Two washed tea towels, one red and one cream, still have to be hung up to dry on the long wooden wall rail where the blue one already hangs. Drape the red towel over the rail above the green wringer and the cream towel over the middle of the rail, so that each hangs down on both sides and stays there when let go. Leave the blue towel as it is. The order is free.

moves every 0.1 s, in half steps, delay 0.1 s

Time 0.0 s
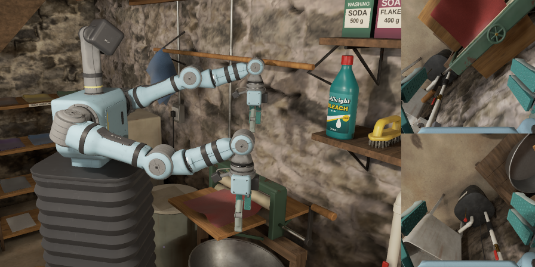C515 R527630492500600500520500598120e471590503 L549590596500600500520500598120e491544607

hold
L503512486491498501500
L508530463478494503500
L511542446468492503500e527584504
L511548442465494502500e524602503
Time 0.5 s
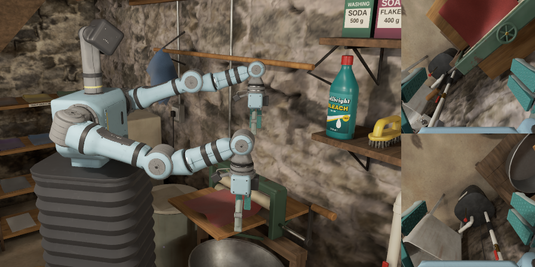C515 R527630492500600500520500598120e471590503 L550594591499600490517510598120e492547608

L506552445463494503500
L501552446462492502500
L495554447462490502500
L488554450464488501500
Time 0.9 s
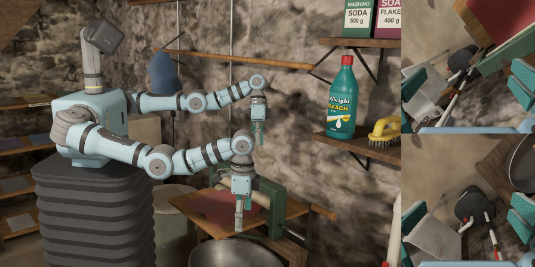C515 R528630492500600500520500598120e471590503 L551604579499594466512533593120e496567608

L480554460468488500500
L470554467473486499491
L463554477480486499500
L457556486487484499467
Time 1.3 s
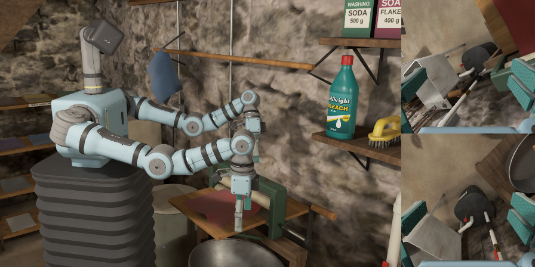C515 R527630492500600500520500598120e471590503 L546615571504586449504551586118e493591610

L452558497492482498500
L446562506496480498477
L442568518503476498500
L444572531509472499500
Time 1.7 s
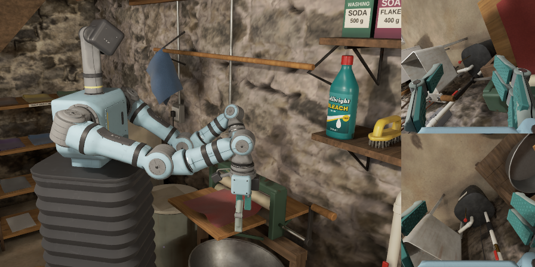C515 R527630492500600500520500598120e471590503 L536627571514583447493555584078e482612612

L452574543513470501500
L460574552517470503500
L469568558519472506500
L475564563523472509500
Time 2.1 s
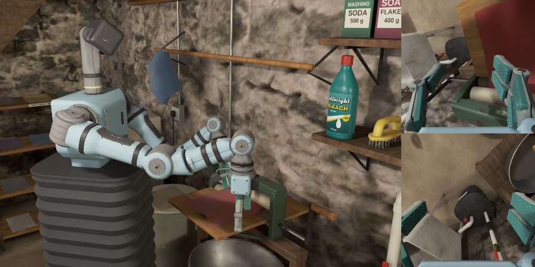C515 R527630492500600500520500598120e471590503 L527642581525588459475547585078e468627614

L481560564524474510500
L485558566527476511500
L486556568527476511500
L486550568528476510500
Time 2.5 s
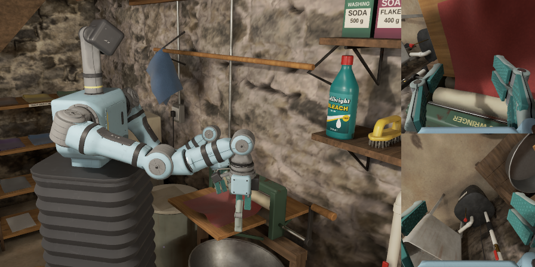C515 R527630492500600500520500598120e471590503 L524654594524594478457531585078e461632617

L487536552522482507500
L492518527
L498504508506498501500
hold
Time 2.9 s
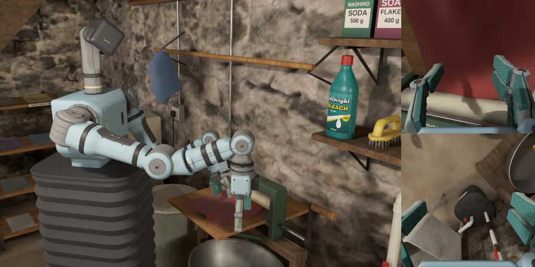C515 R527630492500600500520500598120e471590503 L522660602522597491448520583078e458634618

hold
L500504500501498502500
L501522502506498513500
L499540503511498524500
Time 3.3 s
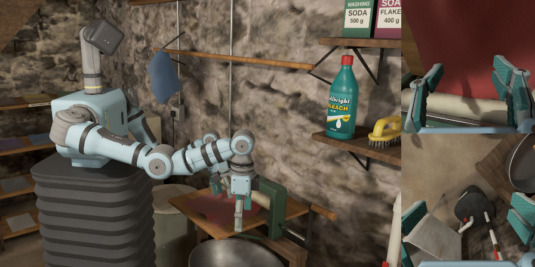C515 R527630492500600500520500598120e471590503 L522661602521597493447518583078e458634618

L498546501511500526500
L497538499509500520500
L496532501506500515500
L497524502504500509500
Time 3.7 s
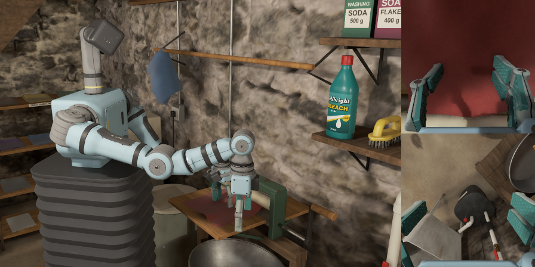C515 R528630492500600500520500598120e471590503 L522670603504600500445502584078e463631614

L498514501501500504500
hold
hold
hold
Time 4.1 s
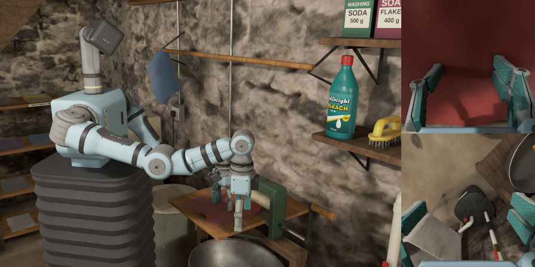C515 R527630492500600500520500598120e471590503 L521672603501600500445500584078e464630614

L500506500
L500508500
hold
hold
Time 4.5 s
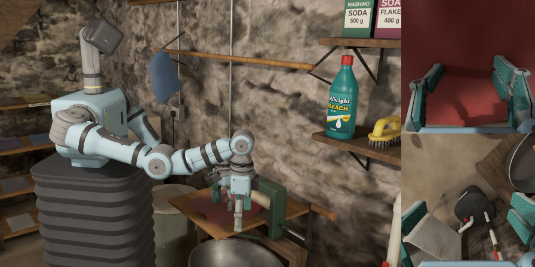C515 R527630492500600500520500598120e471590503 L521672603501600501445500584078e464630614

hold
L500506500
L500502500500500500490
L500500500500500500490
L500500500500500500490
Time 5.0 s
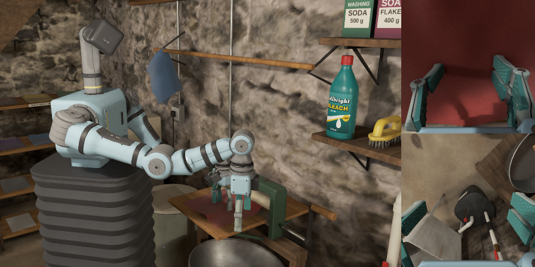C515 R527630492500600500520500598120e471590503 L521672603501600501445500584073e464630614

L498502501500500500496
L498502501500500500490
hold
L501502502500500500493
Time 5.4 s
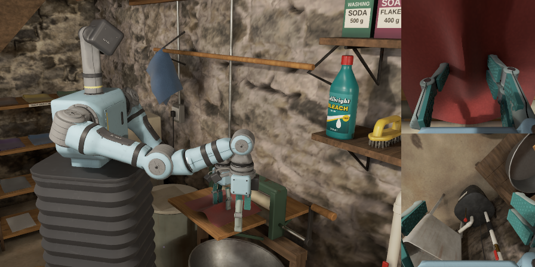C515 R527630492500600500520500598120e471590503 L521672603501600501445500584059e464630614

L500502500
L500502500500500500494
hold
L503502501500500500493
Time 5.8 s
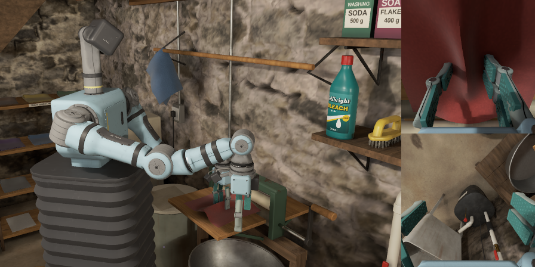C515 R527630492500600500520500598120e471590503 L521671603501600501445500584049e464630614

L500502500
L500502500500500500494
hold
L501502502500500500493
